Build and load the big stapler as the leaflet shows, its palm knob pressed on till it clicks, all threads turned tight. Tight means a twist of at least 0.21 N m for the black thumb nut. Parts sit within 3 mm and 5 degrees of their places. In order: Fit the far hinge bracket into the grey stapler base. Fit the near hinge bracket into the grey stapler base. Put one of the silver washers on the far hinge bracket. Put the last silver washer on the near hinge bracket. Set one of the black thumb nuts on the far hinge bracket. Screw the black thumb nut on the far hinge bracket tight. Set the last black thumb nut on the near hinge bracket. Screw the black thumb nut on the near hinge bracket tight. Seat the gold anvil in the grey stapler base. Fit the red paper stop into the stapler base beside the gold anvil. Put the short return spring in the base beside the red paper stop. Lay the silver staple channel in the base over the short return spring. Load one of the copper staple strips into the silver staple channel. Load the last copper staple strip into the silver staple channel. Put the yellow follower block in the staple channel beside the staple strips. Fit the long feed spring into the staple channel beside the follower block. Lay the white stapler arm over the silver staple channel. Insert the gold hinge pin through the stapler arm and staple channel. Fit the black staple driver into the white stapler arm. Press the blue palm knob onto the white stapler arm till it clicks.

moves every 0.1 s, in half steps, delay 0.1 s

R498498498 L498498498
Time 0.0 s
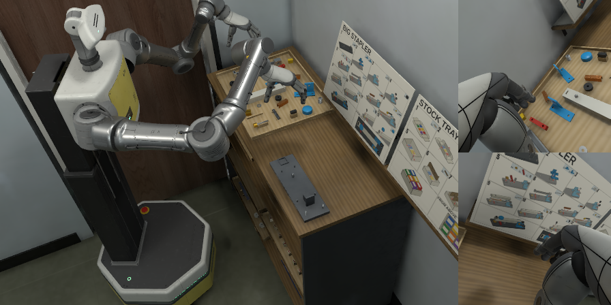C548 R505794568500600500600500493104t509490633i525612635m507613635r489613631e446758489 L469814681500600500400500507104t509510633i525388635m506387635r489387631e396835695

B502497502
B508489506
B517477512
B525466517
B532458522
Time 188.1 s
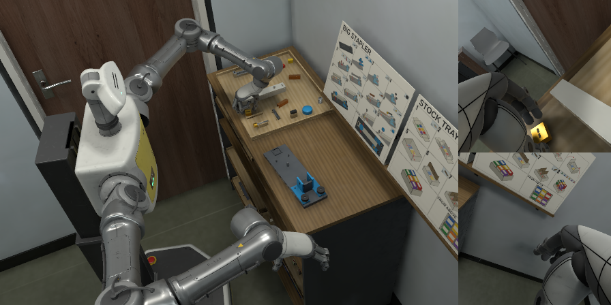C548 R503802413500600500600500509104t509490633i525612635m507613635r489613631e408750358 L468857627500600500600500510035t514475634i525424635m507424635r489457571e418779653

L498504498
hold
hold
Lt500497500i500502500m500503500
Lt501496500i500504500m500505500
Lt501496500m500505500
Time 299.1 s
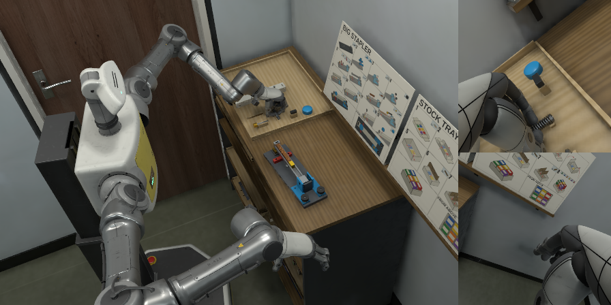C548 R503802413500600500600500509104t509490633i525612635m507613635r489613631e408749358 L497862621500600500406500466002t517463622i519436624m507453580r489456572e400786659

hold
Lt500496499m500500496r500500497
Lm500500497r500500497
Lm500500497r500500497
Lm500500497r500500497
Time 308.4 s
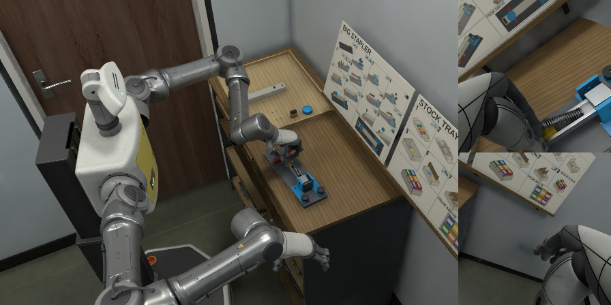C548 R503802413500600500600500509104t509490633i525612635m507613635r489613631e408749358 L507847544500600500409500459000t519456622i519442623m507453573r489455565e457788619

L501498492
L501498492
L500498490
L499498492
L499498492
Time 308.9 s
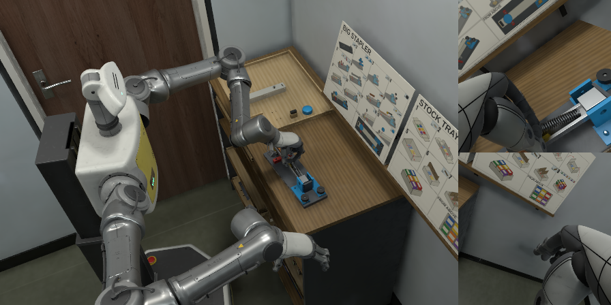C548 R503802413500600500600500509104t509490633i525612635m507613635r489613631e408749358 L507847541500600500409500459000t519456622i519442623m507453573r489455565e458789617

L499498494e507492493
L499498494e505494495
hold
hold
hold
L501498496r500500501
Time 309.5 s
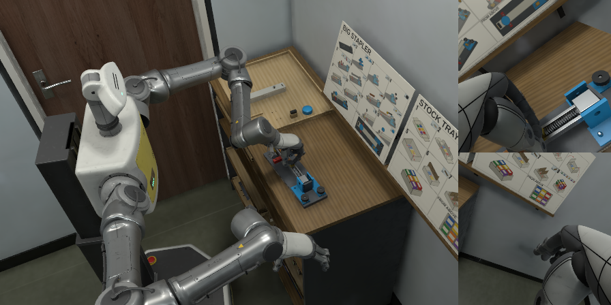C548 R503802413500600500600500509104t509490633i525612635m507613635r489613631e408749358 L507847540500600500409500459000t519456622i519442623m507453573r489455565e459788615

L503498491t499505500i499496500m499500502r500501502
L502498489t497514501i498487501m499500505r500501505
L502496489t497517500i498483500m500500505r500501505
L502496489t498513500i498487500m500501504r500500504
L503496491498500500500m500500502r500500502
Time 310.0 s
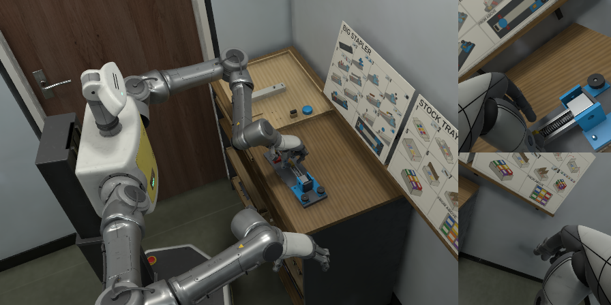C548 R503802413500600500600500509104t509490633i525612635m507613635r489613631e408749358 L509846537500600500409500459015t516472622i517426623m507454579r489456571e461788613

L503498491
L502498489m500499501
L502498489
L502496489
L503496491
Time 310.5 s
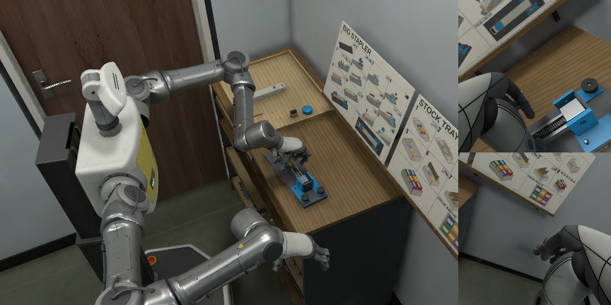C548 R503802413500600500600500509104t509490633i525612635m507613635r489613631e408749358 L510846534500600500409500459019t516474622i517424623m507453580r489456571e462789610

L503498491
L501506496500500500500
L498512498
L496518501
L498518502
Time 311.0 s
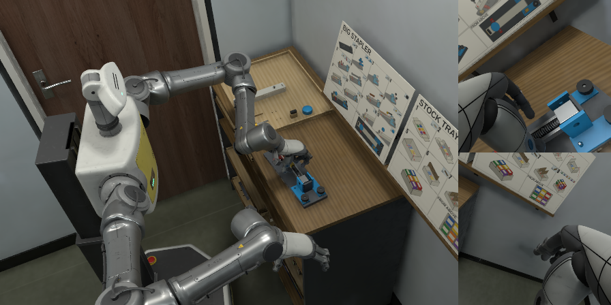C548 R503802413500600500600500509104t509490633i525612635m507613635r489613631e408749358 L510849533500600500409500459019t516474622i517424623m507453580r489456571e463790609

L498518502
L498516502
L496516503e501504496
L498516502
L498510500
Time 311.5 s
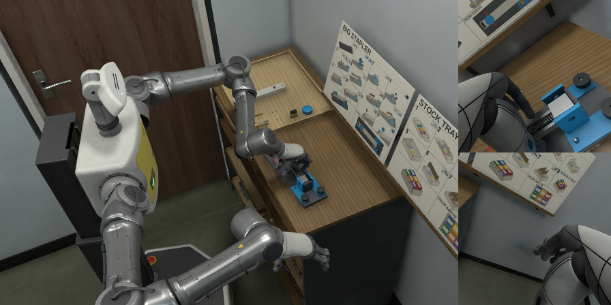C548 R503802413500600500600500509104t509490633i525612635m507613635r489613631e408749358 L510853533500600500409500459019t516474622i517424623m507453580r489456571e462792608

hold
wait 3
L498498502t500498500i500502500
Lt501495500i501505500
hold
Lt501495500i501505500
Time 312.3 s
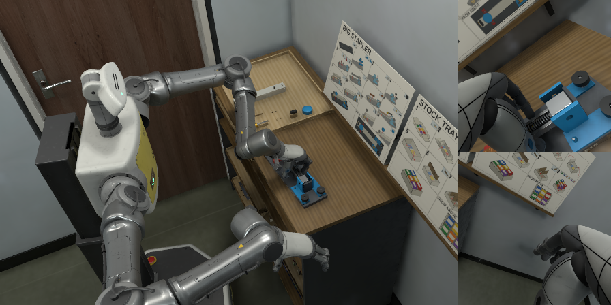C548 R503802413500600500600500509104t509490633i525612635m507613635r489613631e408749358 L510854533500600500409500459014t516471622i518427623m507453580r489456571e462793608

Lt501495500i500505500
Lt501495500i500505500
Lt500499500i500501500
Lt500497499i501503498m500500499r500500499
Lt500494498i501506497m500500496r500500497
Lt500493498i501507497
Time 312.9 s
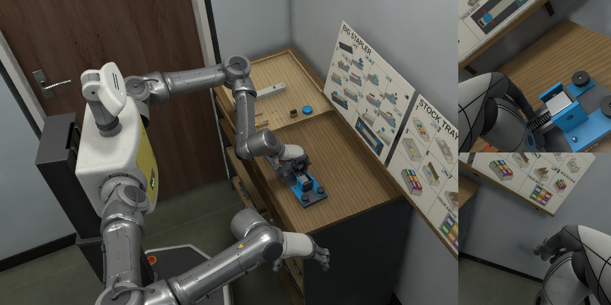C548 R503802413500600500600500509104t509490633i525612635m507613635r489613631e408749358 L510854533500600500409500459008t517467622i518432623m507453579r489456570e462793608

Lt501493498m500500497r500500497
Lt500493498m500500497r500500497
Lt500493498m500500497r500500497
Lt500494498m500500497r500500497
Lt500494498m500500497r500499497
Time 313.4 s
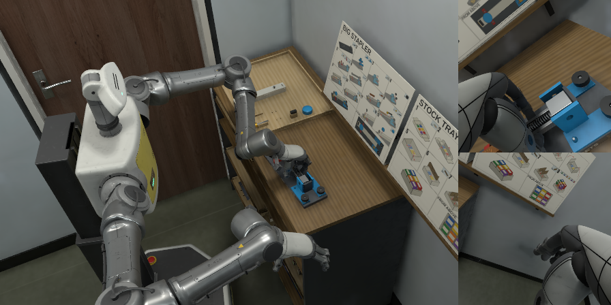C548 R503802413500600500600500509104t509490633i525612635m507613635r489613631e408749358 L510854533500600500409500459008t517466622i518432623m507453573r489456565e462793608

hold
Lt500494498m500500497r500499497
hold
L498496500t500494498m500499497r500499498
hold
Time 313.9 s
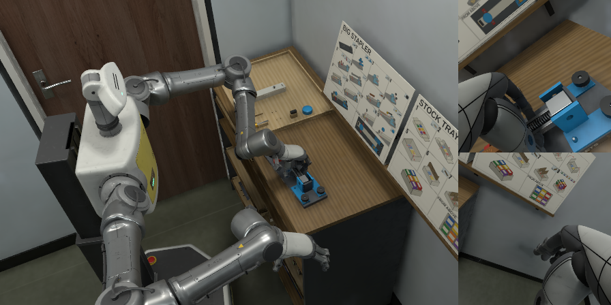C548 R503802413500600500600500509104t509490633i525612635m507613635r489613631e408749358 L510854533500600500409500459008t517466622i518432623m507452569r489455561e462793608

hold
hold
L498498502500498500500
L500498502500496500500t500494499r500499499
L500498502500496500500t500494499
L500498500500496500500t500494498
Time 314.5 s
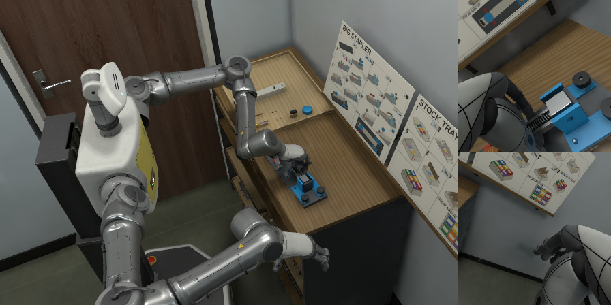C548 R503802413500600500600500509104t509490633i525612635m507613635r489613631e408749358 L511854533500600500410500457008t517467622i518432623m507452568r489453560e463793607

Lt500493498
Lt500493498
Lt500493498
Lt500494498
Lt500495499i501505499
Lt500498500i500502500
Lt500501500i500499500
hold
Lt500501499i500499499
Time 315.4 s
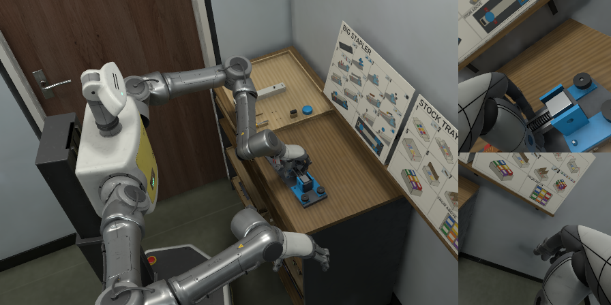C548 R503802413500600500600500509104t509490633i525612635m507613635r489613631e408749358 L511854533500600500410500456010t517468622i518430624m507452568r489453560e463793607

Lt500501500
Lt500503500i500497500
Lt499505500i499496500m500501504r500501503
Lm500501507r500503506
Lm500502508r500503508
Lm500500507r500502507
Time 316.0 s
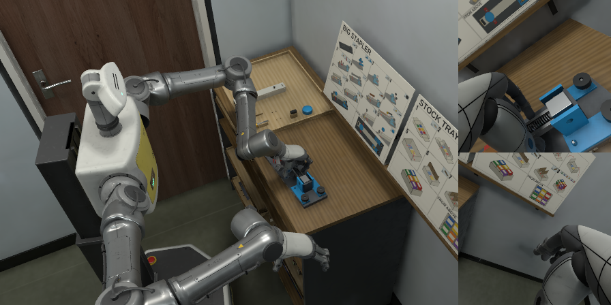C548 R503802413500600500600500509104t509490633i525612635m507613635r489613631e408749358 L511854533500600500410500456017t516473622i517426623m507453575r489456566e463793607

Lm500500505r500500505
hold
hold
L498494502r500500501
L498474502
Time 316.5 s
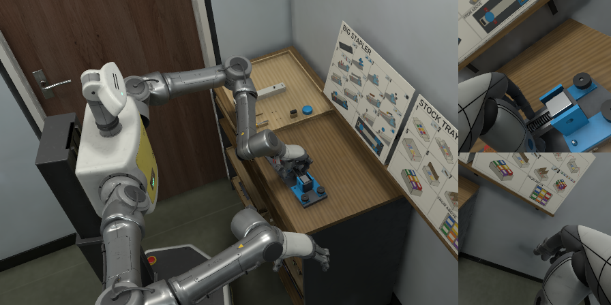C548 R503802413500600500600500509104t509490633i525612635m507613635r489613631e408749358 L511853533500600500410500456017t516473622i517426623m507453580r489456571e463793607

L498450502
L496434503
L496432501e506460501
L498454500e504470501
hold
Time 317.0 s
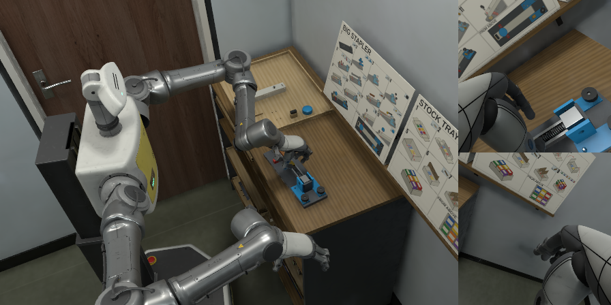C548 R503802413500600500600500509104t509490633i525612635m507613635r489613631e408749358 L511840533500600500410500456017t516473622i517426623m507453580r489456571e464785608

L498498502
hold
hold
Le495538497
Le489572496
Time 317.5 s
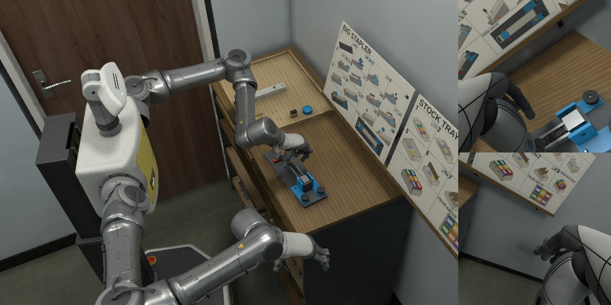C548 R503802413500600500600500509104t509490633i525612635m507613635r489613631e408749358 L511840533500600500410500456017t516473622i517426623m507453580r489456571e463787608

Le485594486
Le482596481
Le482590477
Le487560482
hold
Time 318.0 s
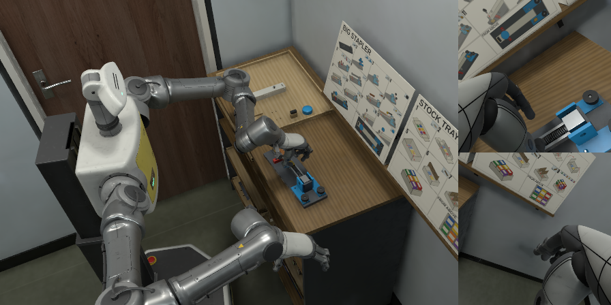C548 R503802413500600500600500509104t509490633i525612635m507613635r489613631e408749358 L511840533499600499410499456017t516473622i517426623m507453580r489456571e459808604

hold
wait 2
Lt499503503i500495505m500500505
Lt497512510i501483512m499497523
Lt495526512i505471512m498475545
Lt495529507i505474505m499442546
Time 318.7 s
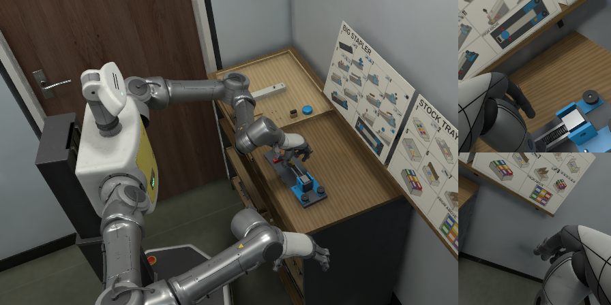C548 R503802413500600500600500509104t509490633i525612635m507613635r489613631e408749358 L511840533500600500410500456043t513487633i519406636m506449607r489456571e459809604

Lt496523500i506483499m501441528
Lt498512498i505491498m502464507
Li503495499m501485500
hold
Lt500501500
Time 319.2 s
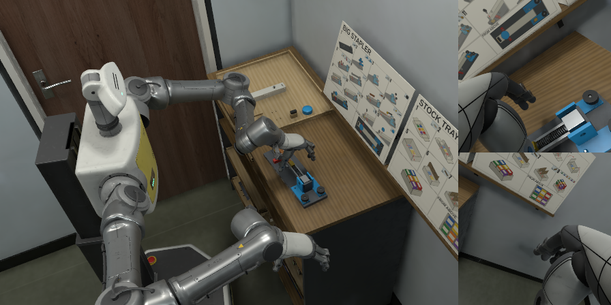C548 R503802413500600500600500509104t509490633i525612635m507613635r489613631e408749358 L511840533500600500410500456104t509509633i525387635m506389635r489456571e459808604

Lt501496501i500504501m500502501
L493494519500508500500t501492501i500507501m500507501e494484525
L487486543500516500500t502489501i500510501m500510501e484462560
L483486572500526500500t502490500i500510500m500511500e462456594
L478492593498534500500t502490500i500510500m500510500e437464613
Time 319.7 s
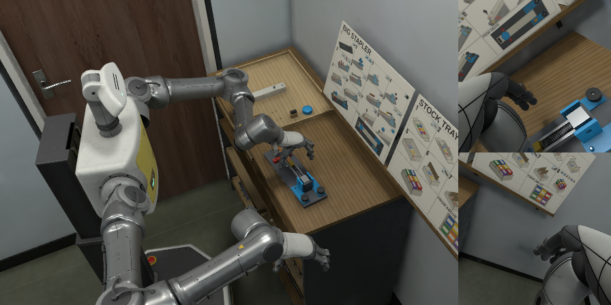C548 R503802413500600500600500509104t509490633i525612635m507613635r489613631e408749358 L510838538500600500407500463087t510500634i525397636m506396636r489456571e456803615

L474498604498538500500t502490500i500510500m500510500
L474498606500540500500t502490500i500510500m500510500e404486613
L474498604500540500500t502489500i500510499m500511499e398480602
L476500604500540500500t501491500i500510499m500511499e393466596
L474498604500540500500t500497500i500501500m500502500e392450587
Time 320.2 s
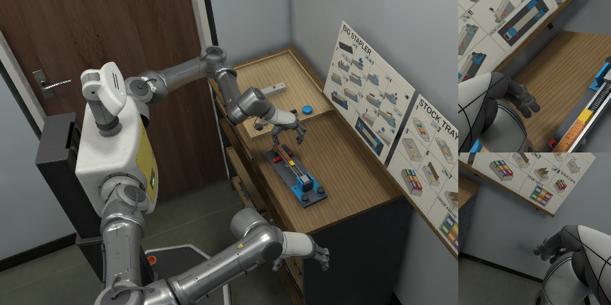C548 R503802413500600500600500509104t509490633i525612635m507613635r489613631e408749358 L503838566500600500400500500051t513482634i525415635m506415635r489456571e431796643

L474500604498540500500t500502500i500500501m501500500e391444574
L474498604498538500500t500499500i500502500m500502500e397432561
L476500604498538500500t500499500i500501500m500501500
L476498604500540500500t500494500i500503500m500503500r500500499
L476498604500540500500t500499500r500501500
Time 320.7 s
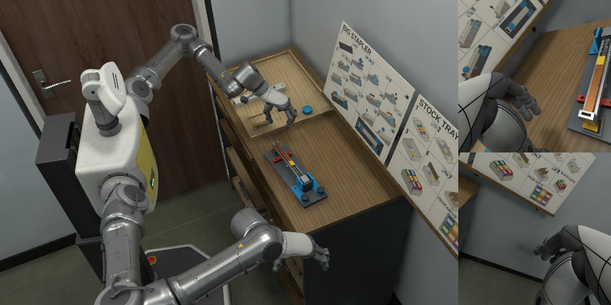C548 R503802413500600500600500509104t509490633i525612635m507613635r489613631e408750358 L498838590500600500405500531048t513482634i525416635m507417635r489456571e405779658

L476498602500540500500t500498500r500501500
L476498602500538500500t500501500r500500501
L476498604500538500500
L476500602500540500500
L474500602500542500500
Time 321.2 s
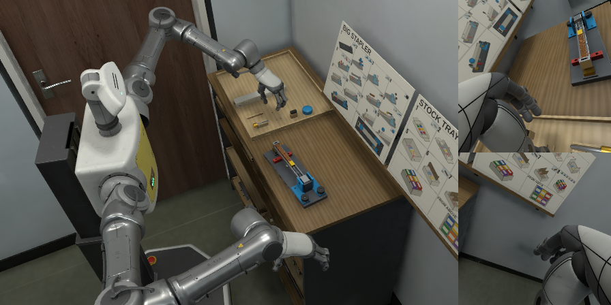C548 R503802413500600500600500509104t509490633i525612635m507613635r489613631e408750358 L492838619501600500424500565045t514480634i525419636m507419635r489457572e392765661

L473500600500542502500
L473500600500540502500
L475504598500540502500
L475514596500542502500
L475528590500540502500
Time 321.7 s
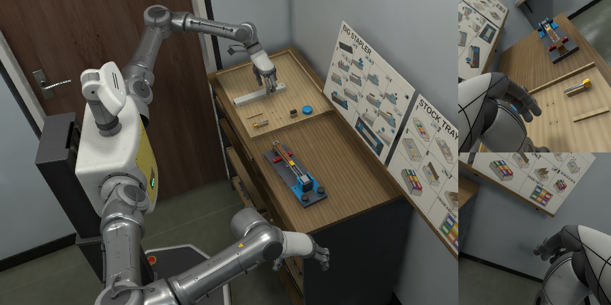C548 R503802413500600500600500509104t509490633i525612635m507613635r489613631e408750358 L487839643502600500447501585045t514480634i525419636m507419635r489457572e392767661

L482538568500530502500
L487542539501520504500
L491530516
L494514503
hold
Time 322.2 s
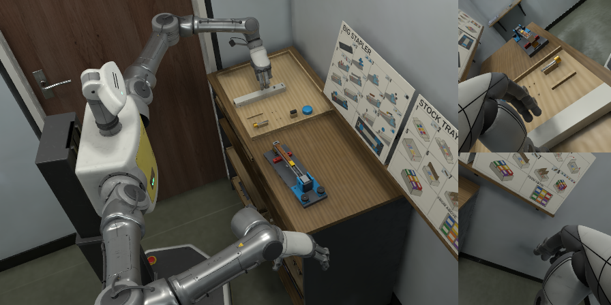C548 R503802413500600500600500509104t509490633i525612635m507613635r489613631e408750358 L484847656500600499465501594045t514480634i525419636m507419635r489457572e397774660

L497498496
hold
hold
hold
L499498496
